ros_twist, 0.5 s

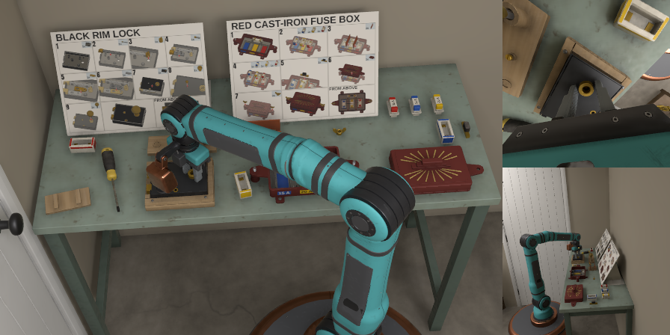R 251 489 59, 1 0 -100, -40 -92 -1, 33. Camera -770 -70 1521, 58 22 -78, 31 -95 -4

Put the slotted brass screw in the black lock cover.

twist: {linear: {x: 0.051, y: 0.037, z: 0.061}, angular: {x: -0.01, y: 0.02, z: -0.28}}
gripper: {position: 0.033}
